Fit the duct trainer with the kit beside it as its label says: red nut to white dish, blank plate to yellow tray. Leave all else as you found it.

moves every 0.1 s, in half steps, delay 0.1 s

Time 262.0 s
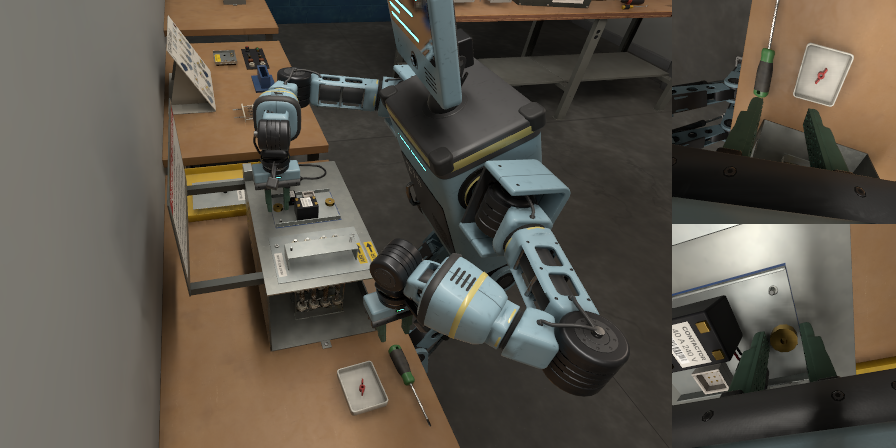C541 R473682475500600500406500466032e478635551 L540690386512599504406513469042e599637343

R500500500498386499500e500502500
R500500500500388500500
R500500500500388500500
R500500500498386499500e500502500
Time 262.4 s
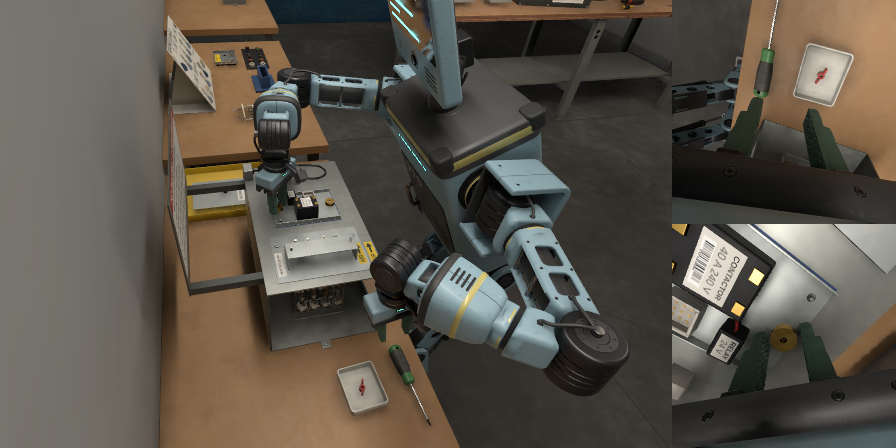C541 R473682475500600500474500403032e478636551 L540690386512599504406513469042e599637343

R500500500498386499500
R500500500498388499500
R500502500498388499500e500500500
R500500500497388501500
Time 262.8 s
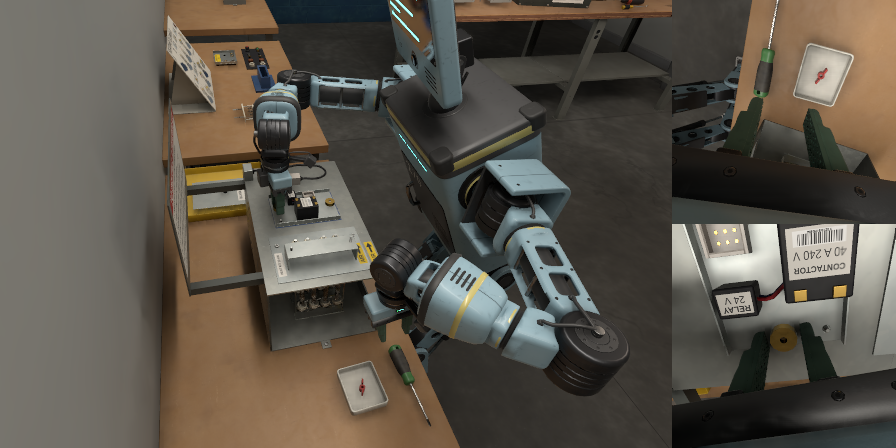C541 R473682475501600500555500417032e478636551 L540690386512599504406513469042e599637343

R500498500497388501500
R500500500500406500500
R500500500500430500500
R500500500500458500500
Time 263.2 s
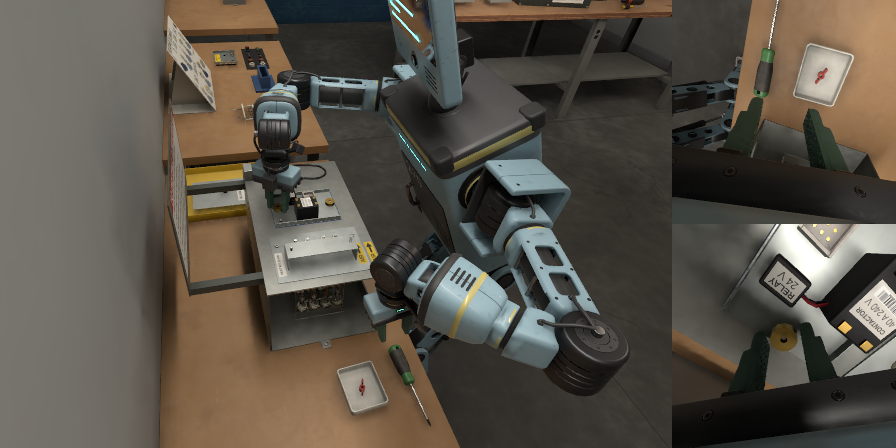C541 R473682475500600500596500472032e478637551 L540690386512599504406513469042e599637343

hold
hold
R500500500500524500468e500492500
R498500499500552500500
